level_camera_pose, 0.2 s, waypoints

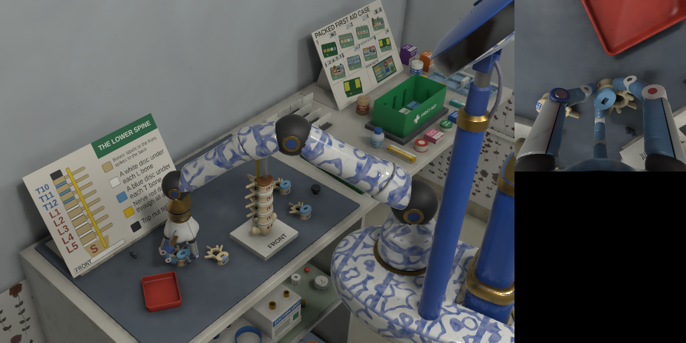R -206 1271 1272, 1 100 0, -73 0 69, 32, tips 0 -13 146, 26 14 145, -26 15 146. Base. Camera 2102, 0 61 79, 100 1 0
R449818568501600500427500569032t500500500i500500500m500500500 B500500500

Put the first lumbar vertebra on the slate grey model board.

R449819568501600500427501569019t500501500i500500501m500500501
